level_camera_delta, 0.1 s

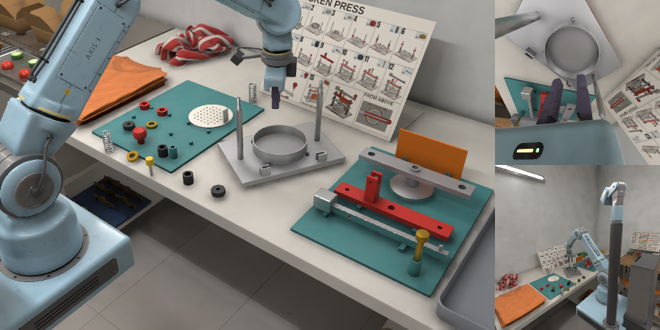R 55 581 1055, 0 100 0, 12 0 99, 23. Base. Camera 1580, -1 59 81, 100 2 0

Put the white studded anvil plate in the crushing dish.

R479499520499543500500
